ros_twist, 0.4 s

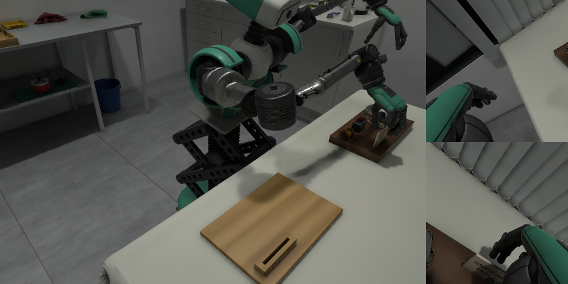R 560 -16 976, 5 0 -100, 99 -16 5, 28, tips 15 25 124, 24 68 125, 6 69 125, -10 40 66, -21 39 59. L 417 416 1099, -1 0 -100, -100 0 1, 96, tips 15 12 123, 21 -106 124, 4 -106 125, -13 -107 122, -28 -104 102. Base. Camera 629 -931 1448, -51 65 -57, 79 62 1

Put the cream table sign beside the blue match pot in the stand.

right_twist: {linear: {x: -0.055, y: -0.023, z: 0.131}, angular: {x: 0.00, y: 0.02, z: 0.13}}
right_gripper: {position: 0.038}
right_thumb: {thumb_x: 0.000, thumb_y: -0.014, thumb_z: 0.001}
right_index: {index_x: 0.000, index_y: 0.015, index_z: 0.000}
right_middle: {middle_x: 0.000, middle_y: 0.014, middle_z: 0.000}
right_ring: {ring_x: 0.000, ring_y: 0.000, ring_z: 0.000}
right_little: {little_x: 0.000, little_y: 0.000, little_z: 0.000}
left_twist: {linear: {x: 0.000, y: 0.000, z: 0.000}, angular: {x: 0.00, y: 0.00, z: 0.00}}
left_gripper: {position: 0.096}
left_thumb: {thumb_x: 0.000, thumb_y: 0.000, thumb_z: 0.000}
left_index: {index_x: 0.000, index_y: 0.000, index_z: 0.000}
left_middle: {middle_x: 0.000, middle_y: 0.000, middle_z: 0.000}
left_ring: {ring_x: 0.000, ring_y: 0.000, ring_z: 0.000}
left_little: {little_x: 0.000, little_y: 0.000, little_z: 0.000}
cmd_vel: {linear: {x: 0.000, y: 0.000}, angular: {z: 0.000}}
